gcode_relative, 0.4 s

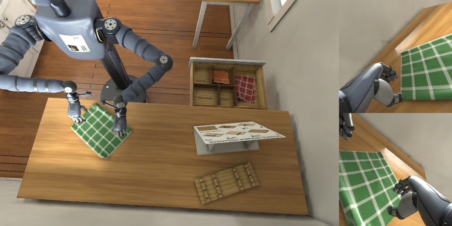R 472 -4 235, 0 1 -100, 100 -9 -1, 42, tips 15 18 125, 21 75 126, 4 75 125, -12 76 122, -28 77 109. L 546 242 242, 1 -1 -100, -98 22 -1, 42, tips 15 -19 124, 21 -75 125, 4 -76 125, -12 -76 122, -27 -78 110. Base. Camera 746 539 1202, -30 0 -95, -3 100 1

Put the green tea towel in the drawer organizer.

T1 G91 G1 X32.7 Y0.9 Z1.1 A0.4 B-0.3 C14.2 S42.4
T2 G91 G1 X-16.0 Y-18.0 Z-0.1 A-0.3 B0.2 C13.8 S42.1
